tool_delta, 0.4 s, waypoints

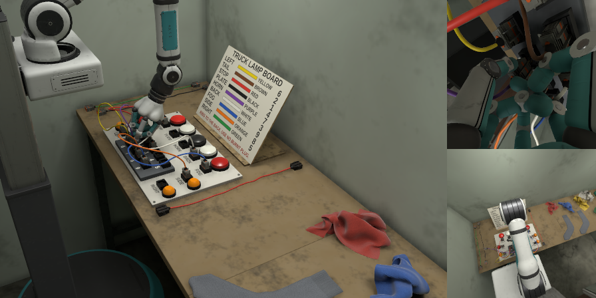R -291 809 1340, -48 85 -20, 53 10 -84, 15, tips 0 -22 151, 25 -10 108, -5 -5 132, -6 17 143, 20 6 93. Base. Camera 894, 0 54 84, 100 -1 0

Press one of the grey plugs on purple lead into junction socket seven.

R506501509500500499485t500521489i500500500m501500501r505480488l499500501 B500500500
